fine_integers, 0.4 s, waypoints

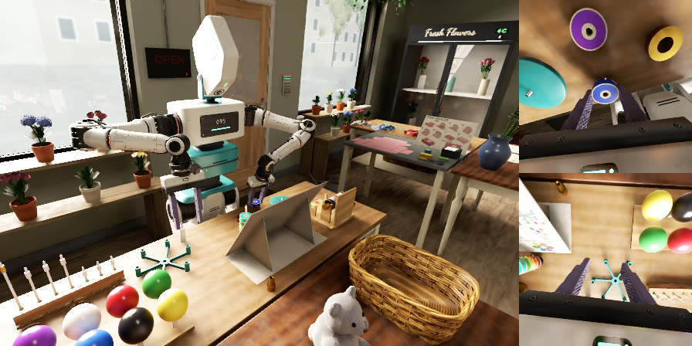R 433 -331 218, 15 -2 -99, -10 -100 0, 68. L 218 157 38, -33 6 -94, -19 -98 0, 54. Base. Camera 1174 -702 733, -68 63 -38, 67 74 3
43321,-33067,21838,31205,-1502,2423,6772,21803,15683,3835,-30492,2958,5260,5370,0,0,0

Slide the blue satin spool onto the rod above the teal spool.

43313,-33072,21811,31207,-1503,2424,6772,29476,6558,14281,-30699,1551,5406,4771,3,2,1
